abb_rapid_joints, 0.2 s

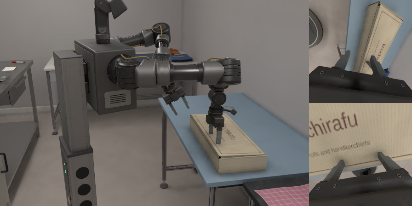R joints 93 31 -115 100 -66 -1 -4, 515 -241 101, 0 0 -100, -30 -95 0, 101. L joints 105 -10 -111 117 -71 -24 109, 440 -47 191, 45 -14 -88, 84 -27 47, 60. Torso joints 789. Base. Camera -361 -1350 776, 42 84 -34, 90 -44 -1
T_ROB_R: MoveAbsJ [93.3,30.5,-115.3,99.8,-66.2,-1.2,-4.0], vmax, fine, tool0;
T_ROB_R: g_MoveTo 100.5;
T_ROB_L: MoveAbsJ [104.9,-10.4,-111.2,117.4,-71.3,-24.2,109.5], vmax, fine, tool0;
T_ROB_L: g_MoveTo 60.1;
Set_torso [789.4];
Set_base [0.0,0.0,0.0];

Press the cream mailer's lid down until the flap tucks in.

T_ROB_R: MoveAbsJ [92.9,30.6,-115.3,99.4,-65.9,-1.4,-4.2], vmax, fine, tool0;
T_ROB_L: MoveAbsJ [104.9,-10.4,-111.2,117.3,-71.3,-24.2,109.4], vmax, fine, tool0;
